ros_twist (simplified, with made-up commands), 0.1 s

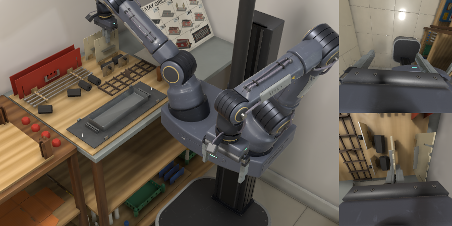R -56 -724 124, 0 -2 -100, 0 -100 2, 3. L 386 221 276, 0 0 -100, 0 -100 0, 110. Base. Camera 1134 625 1178, -59 -48 -64, -64 77 2

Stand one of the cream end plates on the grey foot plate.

right_twist: {linear: {x: 0.014, y: 0.059, z: 0.117}, angular: {x: 0.01, y: 0.00, z: -0.30}}
right_gripper: {position: 0.000}
left_twist: {linear: {x: 0.000, y: 0.000, z: 0.000}, angular: {x: 0.00, y: 0.00, z: 0.00}}
left_gripper: {position: 0.110}
cmd_vel: {linear: {x: 0.000, y: 0.000}, angular: {z: 0.00}}
